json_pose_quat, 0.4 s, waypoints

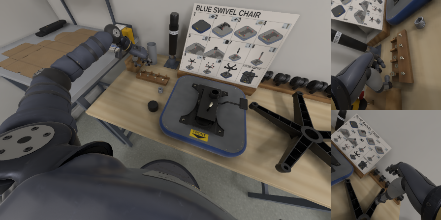R 510 -386 276, 33 12 -94, 88 32 35, 94, tips 15 -8 124, 21 101 125, 4 101 125, -13 102 122, -27 99 105. L 628 365 50, 20 10 -98, -47 89 0, 13, tips 17 -26 106, 17 -67 107, 6 -43 74, -10 -40 66, -21 -39 60. Base. Head 21 57. Camera 116 25 471, 51 20 -84, 36 -93 0
{"right": {"position": [0.510, -0.386, 0.276], "rotation": [0.102, 0.565, 0.806, 0.143], "gripper": 0.094, "thumb": [0.015, -0.008, 0.124], "index": [0.021, 0.101, 0.125], "middle": [0.004, 0.101, 0.125], "ring": [-0.013, 0.102, 0.122], "little": [-0.027, 0.099, 0.105]}, "left": {"position": [0.628, 0.365, 0.050], "rotation": [0.108, -0.238, 0.965, 0.025], "gripper": 0.013, "thumb": [0.017, -0.026, 0.106], "index": [0.017, -0.067, 0.107], "middle": [0.006, -0.043, 0.074], "ring": [-0.010, -0.040, 0.066], "little": [-0.021, -0.039, 0.060]}, "base": [0.000, 0.000, 0.000], "head": [0.365, 0.990]}

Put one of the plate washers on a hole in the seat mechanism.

{"right": {"thumb": [0.015, -0.008, 0.125], "little": [-0.028, 0.101, 0.104]}, "left": {"position": [0.628, 0.368, 0.018], "rotation": [0.110, -0.236, 0.965, 0.030], "gripper": 0.014, "middle": [0.006, -0.044, 0.074], "ring": [-0.010, -0.041, 0.066]}, "head": [0.362, 0.989]}
